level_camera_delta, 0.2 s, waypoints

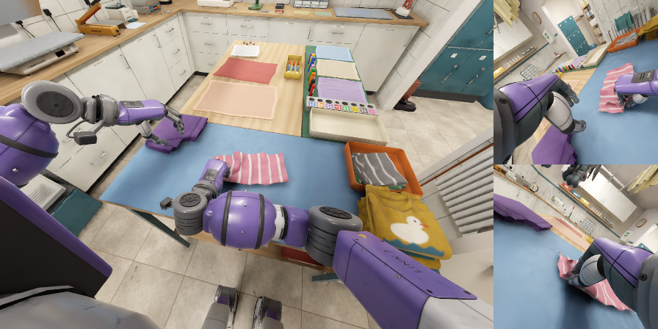R -94 470 305, 9 90 43, 19 -44 88, 0, tips 15 37 126, 19 52 126, 3 50 126, -13 48 122. L -215 328 347, 20 97 17, -74 26 -62, 40, tips 15 -19 124, 21 -74 125, 4 -74 125, -13 -75 122. Base. Camera 500, 0 80 60, 100 0 0

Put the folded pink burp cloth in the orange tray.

R500500500500500500512t500494498i501510500m501515500r500515501 L500500500500500500501t500500500i500500500m500500500 B500500500
